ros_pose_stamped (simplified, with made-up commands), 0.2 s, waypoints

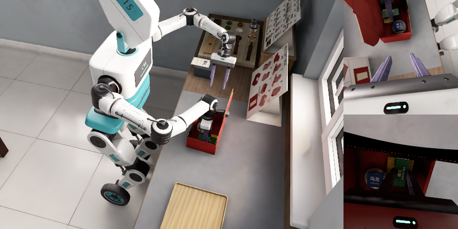R 505 -56 30, 7 0 -100, -2 -100 0, 39. L 481 216 159, -1 -42 -91, -100 2 0, 60. Base. Camera 629 -1070 1298, -20 65 -74, 95 32 2
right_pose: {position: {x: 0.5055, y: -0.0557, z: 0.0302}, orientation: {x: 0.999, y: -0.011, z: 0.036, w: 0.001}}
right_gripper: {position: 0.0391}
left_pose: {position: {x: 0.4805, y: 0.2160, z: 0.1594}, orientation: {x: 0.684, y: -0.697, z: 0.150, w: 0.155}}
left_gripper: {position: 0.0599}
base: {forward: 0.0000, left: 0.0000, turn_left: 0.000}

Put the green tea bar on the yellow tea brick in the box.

right_pose: {position: {x: 0.5054, y: -0.0558, z: 0.0301}, orientation: {x: 0.999, y: -0.011, z: 0.036, w: 0.002}}
right_gripper: {position: 0.0491}
left_pose: {position: {x: 0.4805, y: 0.2157, z: 0.1595}, orientation: {x: 0.684, y: -0.697, z: 0.150, w: 0.155}}
